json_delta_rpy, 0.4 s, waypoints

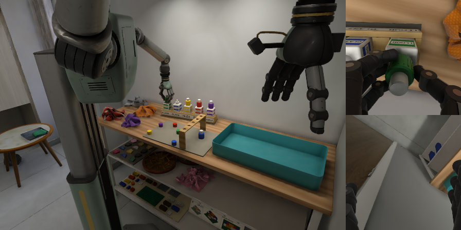R 515 -383 511, 0 0 -100, 0 100 0, 126, tips 0 -75 145, 23 74 147, 0 74 147, -23 74 147. L 216 759 134, 0 0 -100, -87 49 -1, 30, tips 0 20 144, 23 -16 145, 0 -27 147, -23 -16 145. Base. Camera 289 -753 670, -2 91 -41, 100 0 -5

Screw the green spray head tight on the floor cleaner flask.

{"right": {"position": {"x": 0.2, "y": 0.0, "z": 0.1}, "rotation": {"roll": 0.0, "pitch": -0.1, "yaw": 0.0}}, "left": {"position": {"x": 2.1, "y": 1.8, "z": 0.3}, "rotation": {"roll": 0.1, "pitch": -0.1, "yaw": -49.8}, "grip": 0.13, "thumb": {"thumb_x": 0.0, "thumb_y": -1.0, "thumb_z": 0.0}, "index": {"index_x": 0.0, "index_y": -3.4, "index_z": 1.0}, "middle": {"middle_x": 0.0, "middle_y": 9.7, "middle_z": -2.1}, "ring": {"ring_x": 0.0, "ring_y": -4.0, "ring_z": 1.0}}}
